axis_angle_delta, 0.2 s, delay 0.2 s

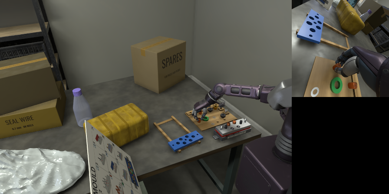R 583 -14 34, 0 0 -100, 28 96 0, 8, tips 12 28 104, 21 49 105, 5 50 105, -8 34 48, -18 34 44. Base. Camera -256 405 741, 84 -14 -52, -20 -98 -7

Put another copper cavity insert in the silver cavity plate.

position: -0.8 -1.0 1.4; rotation: -0.05 0.01 -1.00 3.8; gripper: 0.0; thumb: 0.2 1.6 -0.6; index: -0.2 -0.9 -0.3; middle: 0.0 -0.7 -0.3; ring: 0.0 0.1 -0.1; little: 0.0 0.1 -0.1
base: 0.0 0.0 0.0
